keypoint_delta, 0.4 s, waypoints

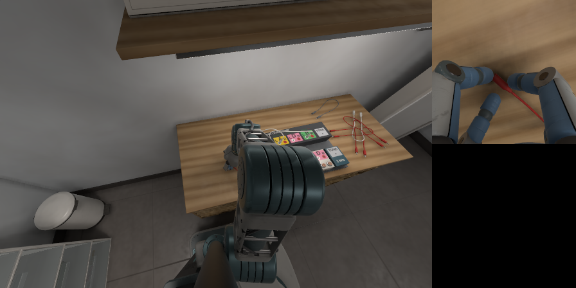R 89 668 266, 0 100 0, 62 0 -79, 118, tips 0 -33 157, 20 0 157, 0 104 152, -20 0 158. Base. Head 78 60. Camera 696, 0 87 50, 100 0 0

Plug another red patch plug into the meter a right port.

R500510501497500503502500496t500500500i500500500m500502499r500500500 B500500500
